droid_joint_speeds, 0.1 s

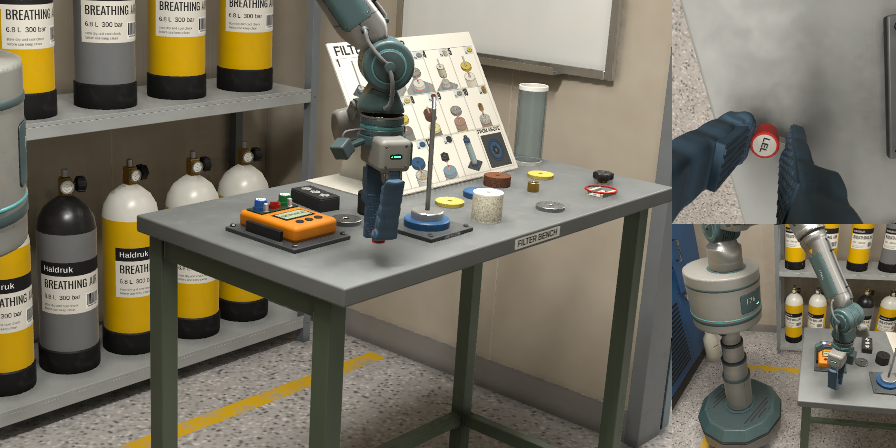R joints 17 68 74 0 37 -14, 654 -190 46, -1 0 -100, 4 100 0, 23. Torso joints 333. Base. Camera -14 -1642 511, 37 89 -28, 93 -37 4

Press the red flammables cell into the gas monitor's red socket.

[-0.12, -0.35, 0.51, 0.06, -0.18, -0.19, 0.84, 0.000, 0.000, 0.000, 0.00]
